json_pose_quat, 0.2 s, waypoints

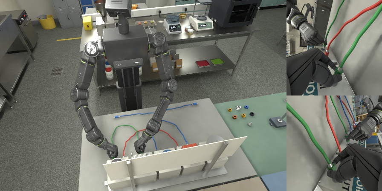R 584 -187 896, 54 -6 -84, 0 100 -8, 5, tips 12 27 104, 13 51 105, 6 38 53, -9 35 47, -18 35 43. L 587 -17 900, 53 -2 -85, 2 100 -1, 5, tips 14 -26 104, 13 -50 106, 6 -38 52, -9 -36 47, -18 -35 43. Base. Camera 1070 -64 1932, -68 11 -72, 19 98 -3
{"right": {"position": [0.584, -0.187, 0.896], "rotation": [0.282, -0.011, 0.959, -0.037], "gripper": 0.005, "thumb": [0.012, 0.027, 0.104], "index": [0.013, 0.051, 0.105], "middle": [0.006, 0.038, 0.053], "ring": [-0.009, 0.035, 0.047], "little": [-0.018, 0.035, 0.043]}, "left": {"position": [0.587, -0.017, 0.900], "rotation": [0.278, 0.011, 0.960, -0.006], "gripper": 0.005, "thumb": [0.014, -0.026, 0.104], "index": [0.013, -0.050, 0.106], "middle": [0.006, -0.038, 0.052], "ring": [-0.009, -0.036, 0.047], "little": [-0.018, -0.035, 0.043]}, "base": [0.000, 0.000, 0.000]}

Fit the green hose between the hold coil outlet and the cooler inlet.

{"right": {"position": [0.606, -0.187, 0.898], "rotation": [0.283, -0.010, 0.958, -0.038], "gripper": 0.000, "thumb": [0.015, 0.050, 0.094], "index": [0.018, 0.028, 0.094], "little": [-0.018, 0.034, 0.043]}, "left": {"position": [0.609, -0.017, 0.901], "rotation": [0.279, 0.010, 0.960, -0.005], "gripper": 0.000, "thumb": [0.017, -0.051, 0.093], "index": [0.018, -0.026, 0.094], "middle": [0.005, -0.038, 0.052], "ring": [-0.008, -0.035, 0.047], "little": [-0.018, -0.034, 0.044]}}
